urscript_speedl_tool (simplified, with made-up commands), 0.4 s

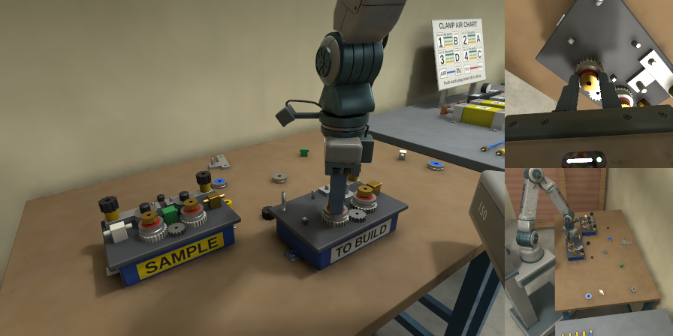R 129 259 413, 0 100 0, 22 0 98, 28. Base. Camera 359, -2 42 91, 100 5 0

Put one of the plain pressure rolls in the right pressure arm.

speedl(in_tool([-0.002, 0.001, -0.040, 0.00, 0.00, 0.00]), a=5)
rq_move(165)
set_base([0.000, 0.000, 0.000])
